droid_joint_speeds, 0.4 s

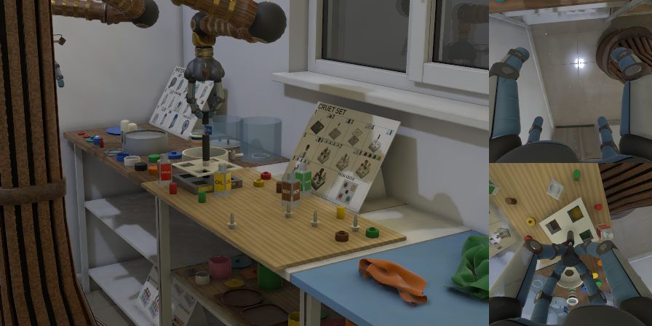R joints 24 69 -102 114 66 -88 -18, 502 41 258, 0 0 -100, -35 94 0, 30, tips 0 -26 178, 25 0 178, 0 24 178, -25 0 177. L joints 21 68 101 131 -66 -97 -21, 111 655 309, 0 0 -100, 66 -75 0, 195, tips 0 110 179, 110 0 179, 0 -110 179, -110 0 179. Torso joints 559. Base. Camera -548 -2062 698, 48 84 -25, 87 -49 0

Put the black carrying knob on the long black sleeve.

[0.00, -0.01, -0.01, -0.01, -0.01, 0.01, 0.00, 0.92, 0.000, 0.000, 0.000, 0.000, 0.000, 0.000, 0.000, 0.000, 0.000, 0.000, 0.000, 0.000, 0.00, 0.00, 0.00, 0.00, 0.00, 0.00, 0.00, 0.00, 0.000, 0.000, 0.000, 0.000, 0.000, 0.000, 0.000, 0.000, 0.000, 0.000, 0.000, 0.000, 0.000, 0.000, 0.000, 0.000]
